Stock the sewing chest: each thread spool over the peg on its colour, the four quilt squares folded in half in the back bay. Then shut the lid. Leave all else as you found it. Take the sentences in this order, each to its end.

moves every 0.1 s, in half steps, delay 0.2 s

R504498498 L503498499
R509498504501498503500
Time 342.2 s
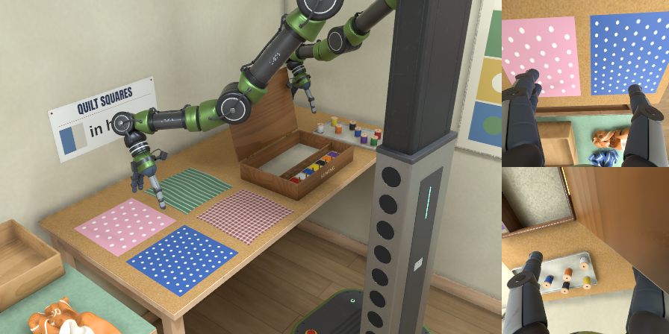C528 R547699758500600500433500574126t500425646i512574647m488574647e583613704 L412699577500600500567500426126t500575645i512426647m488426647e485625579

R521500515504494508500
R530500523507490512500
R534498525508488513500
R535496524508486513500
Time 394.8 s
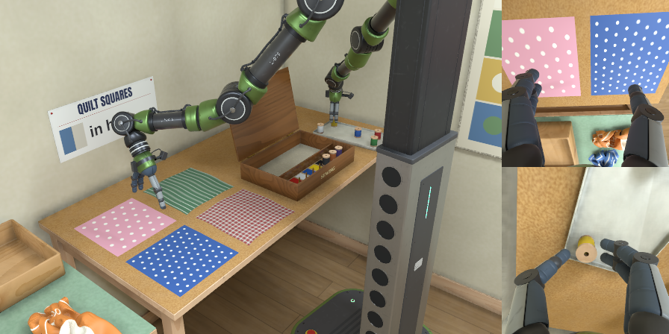C528 R591729793500600500478500402044t500469646i512530647m488530646e605616712 L412699577500600500567500426126t500575645i512426647m488426647e485625579

hold
Rt500506500i500495500m500495500
hold
Rt500506500i500495500
Rt500506500i500495500m500495500
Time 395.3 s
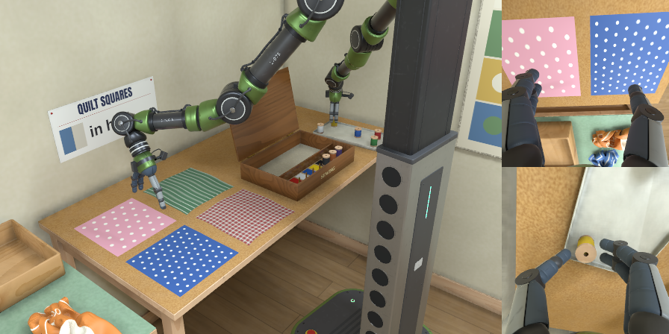C528 R591729793500600500478500402039t500471646i512528647m488528646e605615713 L412699577500600500567500426126t500575645i512426647m488426647e485625579

Rt500506500i500495500m500495500
Rt500506500i500495500
Rt500506500i500495500m500495500
Rt500501500i500499500m500495500
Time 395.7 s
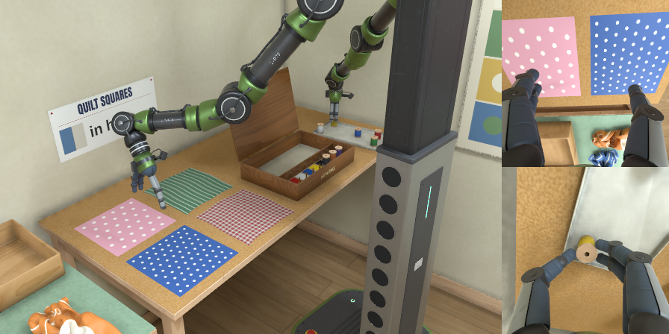C528 R591729793500600500478500402026t500479646i512522647m488522646e605615713 L412699577500600500567500426126t500575645i512426647m488426647e485625579

Rt500504498i500497499m500498499
Rt500508497i500494498m500496499
Rt500512496i500492498m500494498
Rt500509497i500493498m500495498
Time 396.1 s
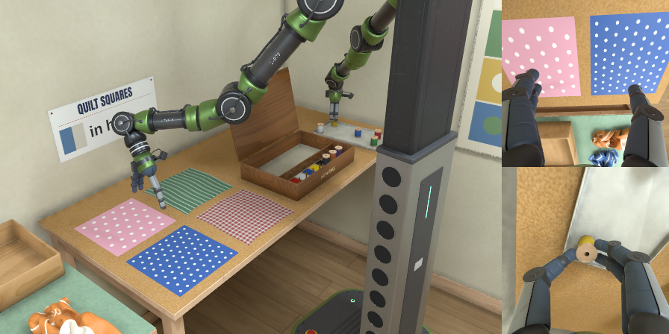C528 R591729793500600500478500402024t500480646i512521647m488521647e605615713 L412699577500600500567500426126t500575645i512426647m488426647e485625579

Rm500494498
hold
Ri500492497
hold
hold
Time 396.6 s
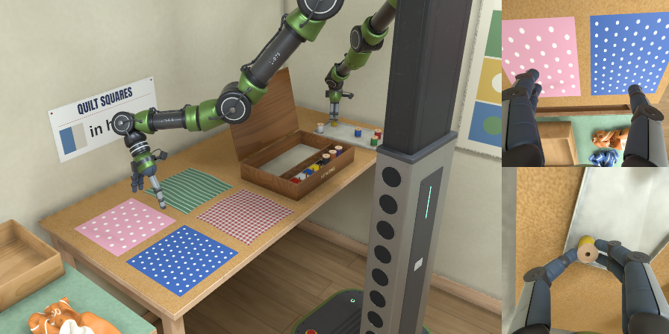C528 R591729793500600500478500402022t500481645i512521647m488521646e605615713 L412699577500600500567500426126t500575645i512426647m488426647e485625579

Rm500493498
R504494498t500509497e502506494
R503482499i500491498e512540462
R503466499e520562436
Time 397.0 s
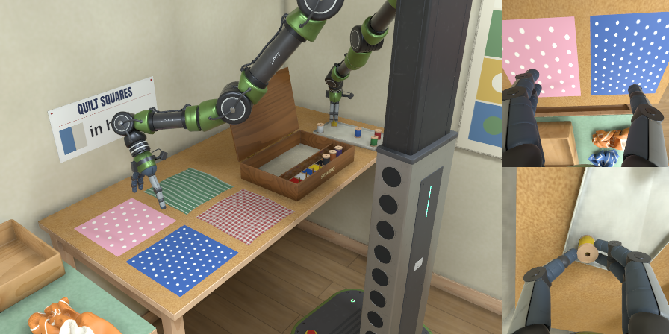C528 R591729793500600500478500402022t500481645i512521646m488521646e605615713 L412699577500600500567500426126t500575645i512426647m488426647e485625579

R502448497500496500500e523570424
R502428494501494503500i500491497m500492497e522562425
R499416487501490503500t500510496
R494418469500486500500i500490497
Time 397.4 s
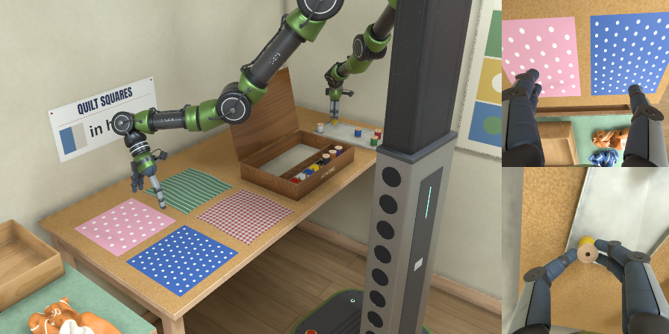C528 R591725793501600500478500402022t500481645i512521647m488521646e607624705 L412699577500600500567500426126t500575645i512426647m488426647e485625579

R487430445500482500500
R477442414500480500500
R470452388500480500500
R466462373500480500500
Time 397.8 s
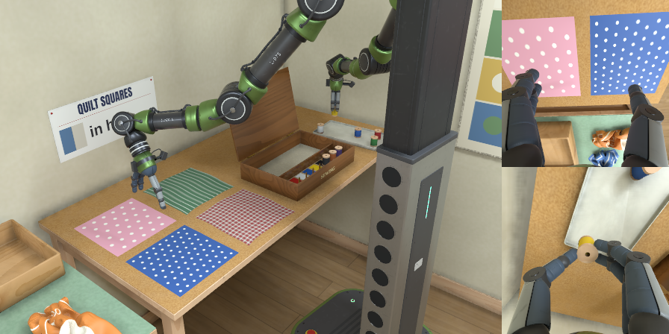C528 R590713789500600500485500401022t500481645i512521647m488520646e611633692 L412699577500600500567500426126t500575645i512426647m488426647e485625579

R465472367500480500500
R467484371499478502500
R469492379499476502500
R470496385499476502500
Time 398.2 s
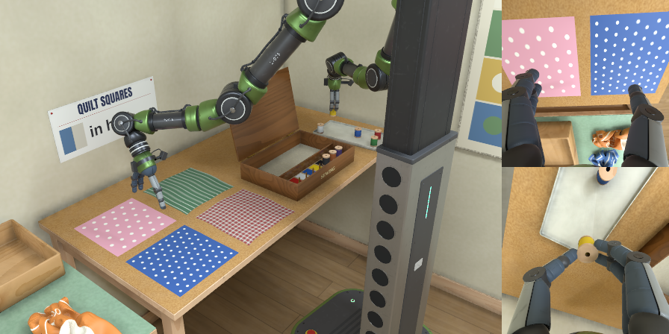C528 R585706771500600501496501400022t500481645i512521647m488520646e614641672 L412699577500600500567500426126t500575645i512426647m488426647e484625579

R472498389500476500500
R471498386500476500500
R471498386497474501500
R471498386497474501500
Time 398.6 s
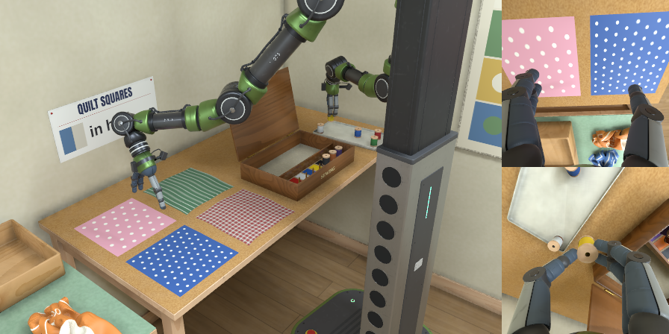C528 R579705751500600501509501400022t500481645i512521647m488520646e619645656 L412699577500600500567500426126t500575645i512426647m488426647e484625579

R473500387499474502500
R473500387500476500500
R473500387500476500500
R471498386499476502500
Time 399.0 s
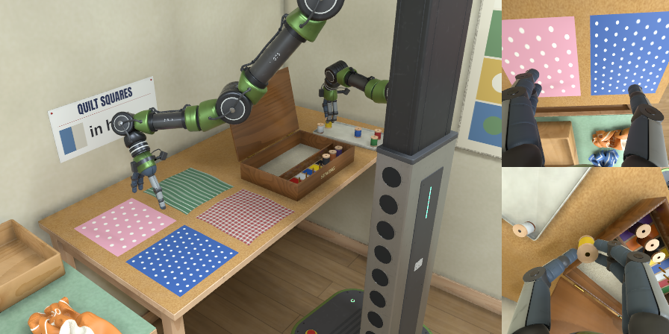C528 R574705733500600500523500403022t500481645i512521647m488520646e626645644 L412699577500600500567500426126t500575645i512426647m488426647e484625579

R471498386499474502500
R471500386499474502500
R471500386499474502500
R471500383497476501500
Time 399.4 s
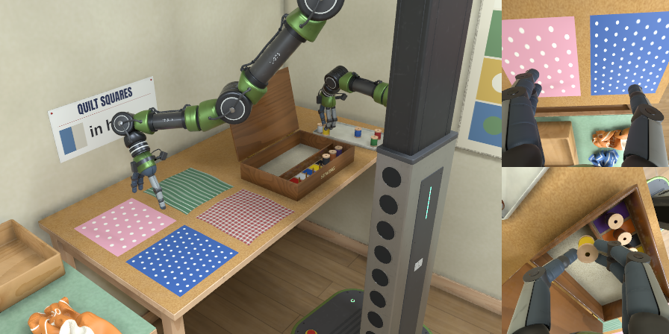C528 R569705715500600501536501407022t500481645i512521647m488520646e635644635 L412699577500600500567500426126t500575645i512426647m488426647e484625579

R471500383497476501500
R471500383497476501500
R472500389499476502500
R478500405499480502500
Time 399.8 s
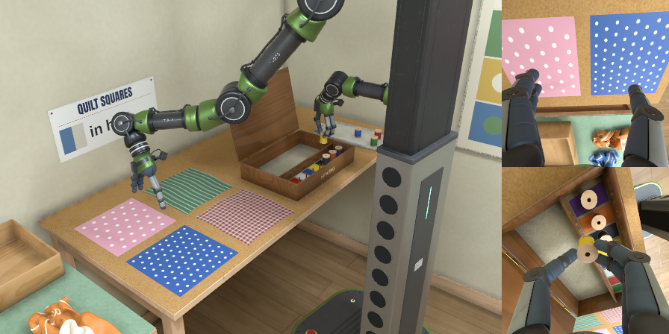C528 R564705696500600501549500413022t500481645i512521647m488520646e645642633 L412699577500600500567500426126t500575645i512426647m488426647e484625579

R483498425499484502500
R492500456
hold
hold
